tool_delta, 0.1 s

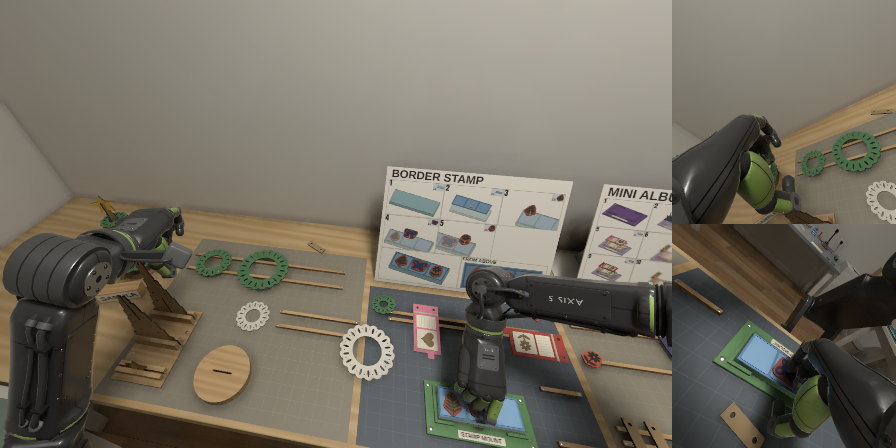R 268 615 197, 0 100 -1, -17 -1 -99, 25, tips 16 19 107, 17 74 106, 6 44 74, -10 40 66, -22 39 60. L -282 382 356, -3 94 34, 9 34 -93, 27, tips 16 -18 106, 16 -76 108, 6 -44 74, -10 -40 66, -22 -39 59. Base. Camera 633, 0 67 74, 100 0 0

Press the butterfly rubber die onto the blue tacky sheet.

R507497488500500503504t500498500i499505503m500500500r500500500l501500500 L500500500500500500501t500501500i500500501m500500500r500500500l500500500 B500500500
